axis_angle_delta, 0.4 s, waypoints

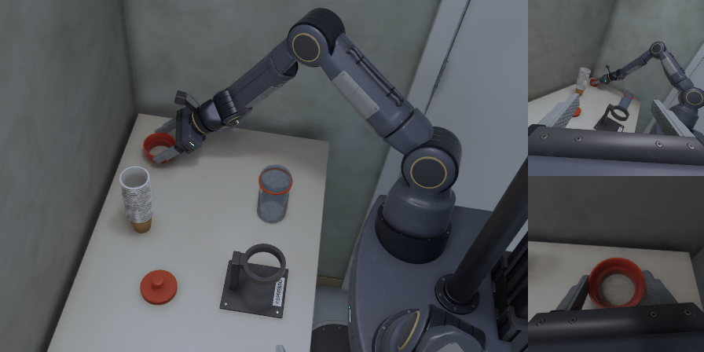R 672 -336 835, 76 15 -63, 20 -98 0, 79. L 372 298 1115, 30 -95 -7, -91 -30 28, 110. Base. Camera 353 633 1968, 3 -63 -78, -99 -14 7

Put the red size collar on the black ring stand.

right position: -9.0 10.1 8.1; rotation: 0.01 0.00 1.00 17.1; gripper: 7.3
left position: 0.0 0.0 0.0
base: 0.0 0.0 0.0
